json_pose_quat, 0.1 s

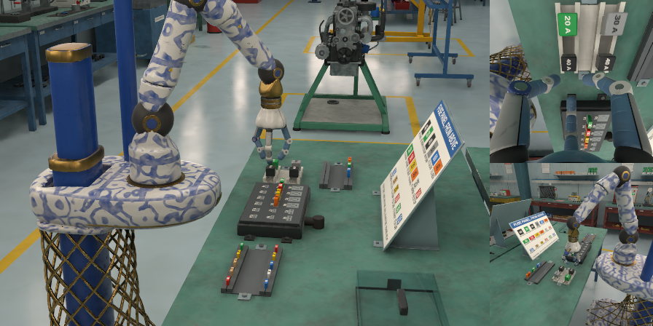R 351 191 83, 1 0 -100, 87 -49 1, 41, tips 0 -28 146, 25 14 146, -25 14 147. Base. Camera 630 -1707 705, -18 93 -32, 98 18 -1
{"arm": {"position": [0.351, 0.191, 0.083], "rotation": [0.002, 0.865, 0.503, 0.002], "gripper": 0.041, "thumb": [0.000, -0.028, 0.146], "index": [0.025, 0.014, 0.146], "middle": [-0.025, 0.014, 0.147]}, "base": [0.000, 0.000, 0.000]}

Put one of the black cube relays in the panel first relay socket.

{"arm": {"position": [0.348, 0.211, 0.075], "rotation": [-0.001, 0.864, 0.503, 0.004], "middle": [-0.024, 0.014, 0.146]}}
